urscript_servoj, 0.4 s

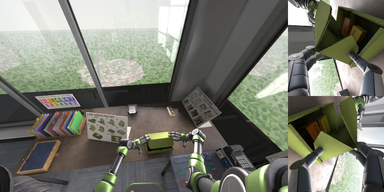R joints 31 9 69 30 -86 -111, 497 -258 147, 25 91 -33, 5 33 94, 67, tips 0 -42 146, 12 42 147, -12 41 146. L joints -17 -7 87 24 -59 -57, 475 -40 147, 42 -85 -33, -11 31 -94, 67, tips 0 42 146, 12 -42 146, -12 -41 146. Torso joints 819. Base. Camera 115 -3 1030, 73 -2 -69, -2 -100 0
servoj([0.5374, 0.1600, 1.1961, 0.5248, -1.4990, -1.9439]) # right
rq_move(119) # right
set_thumb([0.000, -0.042, 0.146]) # right
set_index([0.012, 0.042, 0.147]) # right
set_middle([-0.012, 0.041, 0.146]) # right
servoj([-0.2951, -0.1236, 1.5177, 0.4275, -1.0265, -0.9952]) # left
rq_move(120) # left
set_thumb([0.000, 0.042, 0.146]) # left
set_index([0.012, -0.042, 0.146]) # left
set_middle([-0.012, -0.041, 0.146]) # left
set_torso([0.819])
set_base([0.000, 0.000, 0.0000])

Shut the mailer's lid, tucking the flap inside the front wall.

servoj([0.5470, 0.1799, 1.0909, 0.5429, -1.4109, -2.0422]) # right
rq_move(124) # right
set_thumb([0.000, -0.042, 0.145]) # right
set_index([0.012, 0.039, 0.147]) # right
set_middle([-0.012, 0.042, 0.147]) # right
servoj([-0.2965, -0.1165, 1.4349, 0.4385, -0.9372, -1.0735]) # left
rq_move(123) # left
set_index([0.012, -0.040, 0.147]) # left
set_middle([-0.012, -0.041, 0.147]) # left
set_base([0.000, 0.000, -0.0002])
